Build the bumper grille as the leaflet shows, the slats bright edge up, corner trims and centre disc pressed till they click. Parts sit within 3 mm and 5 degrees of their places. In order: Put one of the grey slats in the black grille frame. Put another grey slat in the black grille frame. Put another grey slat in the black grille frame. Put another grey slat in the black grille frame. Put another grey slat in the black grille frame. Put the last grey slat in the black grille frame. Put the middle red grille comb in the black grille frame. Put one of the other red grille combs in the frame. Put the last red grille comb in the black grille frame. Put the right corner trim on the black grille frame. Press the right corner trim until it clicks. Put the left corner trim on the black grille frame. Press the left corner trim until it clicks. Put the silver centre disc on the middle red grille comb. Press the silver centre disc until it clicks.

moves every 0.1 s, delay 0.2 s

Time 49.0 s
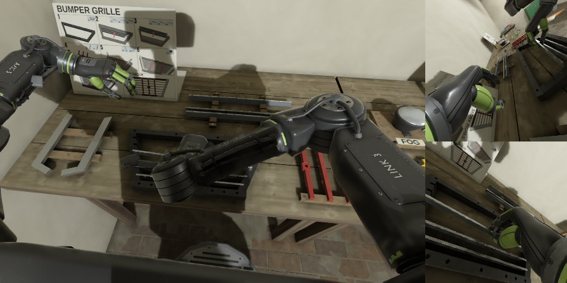C555 R484618318497599516515485598000t516541623i527554625m504555624r490543556l478542551e555565307 L428605371542591502409542493039t515480624i524426625m507426625r490460566l478461559e393565298 E506555

hold
R501499499t505536479i492481490
hold
hold
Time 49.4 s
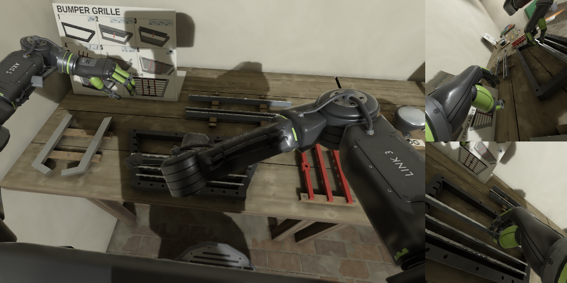C555 R484618317496599513511488599000t516541623i527554625m504555624r490543556l478542551e557564307 L428605371542591502409542493039t515480624i524426625m507426625r490460566l478461559e393566298 E506555

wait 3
R501499499
hold
hold
R501501499
R501503499501500500500t504536479i493480490
R500504499
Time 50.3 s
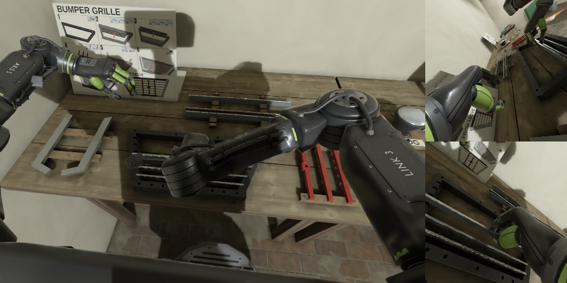C555 R484618317496599513511488599000t516541623i526554625m504555624r490543556l478542551e557564307 L428605371542591502409542493039t515480624i524426625m507426625r490460566l478461559e393566298 E506555

R500504499
R500504499
R501504499
R501504499
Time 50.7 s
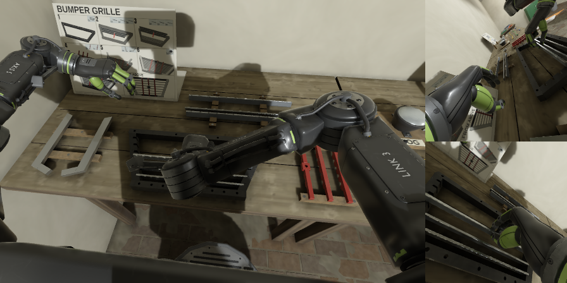C555 R484621318496599514511487598000t515541623i524554625m504555624r490543556l478542551e556566307 L428605371542591502409542493039t515480624i524426625m507426625r490460566l478461559e393566298 E506555

R501503499
R501500499501500500500
hold
hold
